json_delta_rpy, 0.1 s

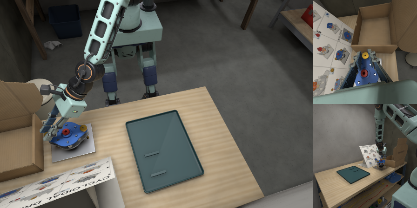R 519 -371 129, 23 -67 -71, -95 -32 -1, 23. Base. Camera 905 -142 806, -51 21 -83, 27 96 8

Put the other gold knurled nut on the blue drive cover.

{"arm": {"position": {"x": 0.0, "y": 0.0, "z": -3.0}, "grip": 0.00}}
